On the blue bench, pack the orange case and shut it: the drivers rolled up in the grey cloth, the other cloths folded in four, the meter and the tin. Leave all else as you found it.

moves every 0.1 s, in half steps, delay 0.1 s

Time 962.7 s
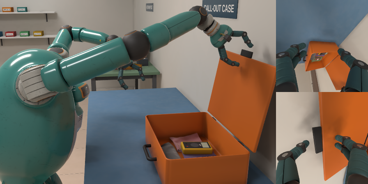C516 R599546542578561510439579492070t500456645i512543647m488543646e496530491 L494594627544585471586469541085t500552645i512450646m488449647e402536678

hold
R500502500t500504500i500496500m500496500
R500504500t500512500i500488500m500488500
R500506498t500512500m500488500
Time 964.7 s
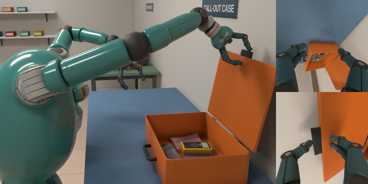C516 R600547542578562511439579492047t500466645i512530646m488530646e497531491 L494594627544585471586469541085t500552645i512450646m488449647e402536678

R504500500t500501500
R502504500
R500508500t500502500
R500510500t500501500
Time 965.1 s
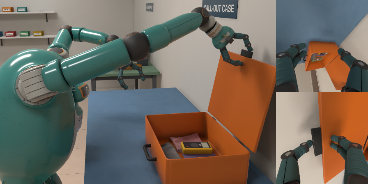C516 R601548542578562510438578491047t500467645i512531647m488530646e497531494 L494594627544585471586469541085t500552645i512450646m488449647e402536678

R500510500
R500510500t500502500
R500510500
R500510500t500503500
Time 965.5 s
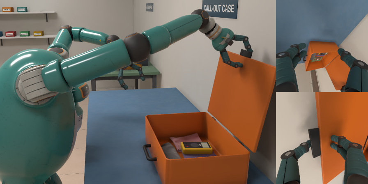C516 R601549542578562510438578492048t500466645i512531647m488530646e497532493 L494594627544585471586469541085t500552645i512450646m488449647e402536678

R500510500
R500512500t500504500
R500512500t500503500i500499500
R500500500t500506499i500496499m500497500
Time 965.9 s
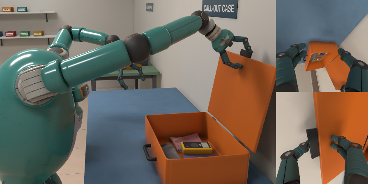C516 R600550542578562510439579492050t500464646i512531647m488531646e497532492 L494594627544585471586469541085t500552645i512450646m488449647e402536678

Rt500511498i500493499m500494499
Rt500514497i500491498m500491498
hold
hold
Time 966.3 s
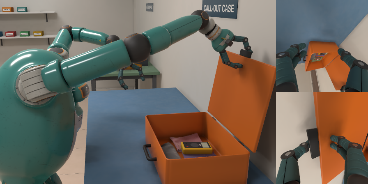C516 R600550542577563510438578491047t500466646i512530646m488529646e497532492 L494594627544585471586469541085t500552645i512450646m488449647e402536678

Rm500493499
Rt500509498i500494499m500495499
R496500498t500508499i500495500m500496500
R484498497502500494500t500506499i500496500m500497500
R474496494i500497500m500498500
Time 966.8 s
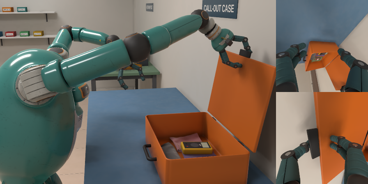C516 R600550542577563510438578491045t500466645i512529646m488529646e497532492 L494594627544585471586469541085t500552645i512450646m488449647e402536678

R468496494t500503499i500498499m500499500
R462496494t500502500i500499500
R458498493i500501500m500501500
R452498493t500500501i500504501m500503501
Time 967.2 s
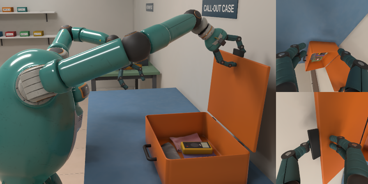C516 R593549541578561511439579492042t500468645i512527646m488528646e496530481 L494594627544585471586469541085t500552645i512450646m488449647e402536678

R444498493
R448500493
R472502496i500501500m500501500
hold
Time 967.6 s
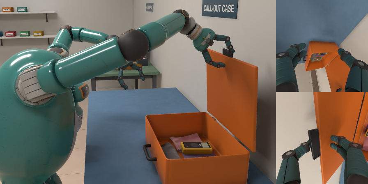C516 R582548539579561511440580492046t500468646i512531647m488530647e494527471 L494594627544585471586469541085t500552645i512450646m488449647e402536678

hold
R478502499
R454502495498500502500
R442504493
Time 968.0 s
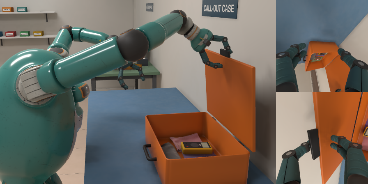C516 R579549539579561511440579492046t500468646i512531647m488531647e494527470 L494594627544585471586469541085t500552645i512450646m488449647e402536678

R436510492
R432516492
R434518492
R434522490
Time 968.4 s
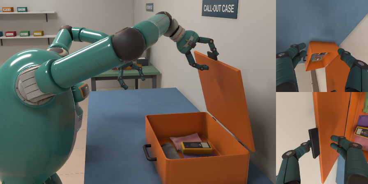C516 R565551537578561511439579492046t500468646i512531647m488531647e491526462 L494594627544585471586469541085t500552645i512450646m488449647e402536678

R440524490
R464516496
hold
R500500500
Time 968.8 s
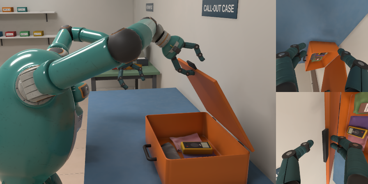C516 R553555535578561511439579492046t500468646i512531647m488531647e489526456 L494594627544585471586469541085t500552645i512450646m488449647e402536678

hold
R496502500t500505500i500496500
R472514498t500506500i500489500e494496492
R448528495t500506500i500489500e491496483
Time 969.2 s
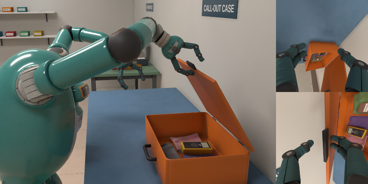C516 R552555535578562510439579492045t500469646i512531647m488531647e489526456 L494594627544585471586469541085t500552645i512450646m488449647e402536678

R440534490t500506500i500500499e491500481
R440540490t500502499i500499499m500499499e495504486
R442542493t500506498i500496499m500495499
R446548493t500510496i500490498m500491498
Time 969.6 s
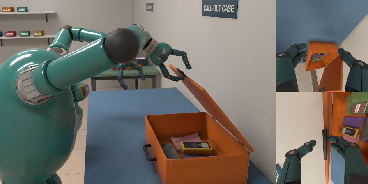C516 R540562534578561511439579492035t500476646i512526646m488531647e487525453 L494594627544585471586469541085t500552645i512450646m488449647e402536678

R448546495t500513495i500487497m500489498
R450550495i500490497
R454554493t500508498i500491498m500492499 L500500500
R458560493
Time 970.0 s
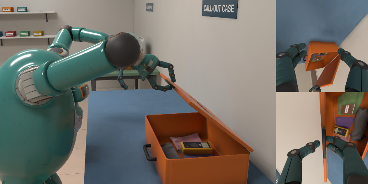C516 R528572532578561511439579492013t500488641i512516645m488521644e488528451 L494594627544585471586469541085t500552645i512450646m488449647e402536678

R464562496t500489505i500506502m500501502e513520513
R468564496t500486506i500508503e515522517
R470566496t500487505i500509503m500503502
R472566496t500495501i500505502
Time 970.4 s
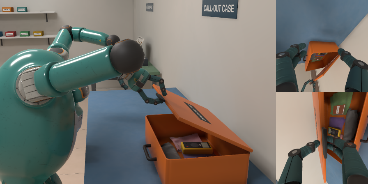C516 R520586531578562511439579492019t500483644i512519646m488519646e491533453 L494594627544585471586469541085t500552645i512450646m488449647e402536678

R480562497t500500499i500501500
R484556499t500501499i500498499
R490532499t500501500m500498500
R498510500
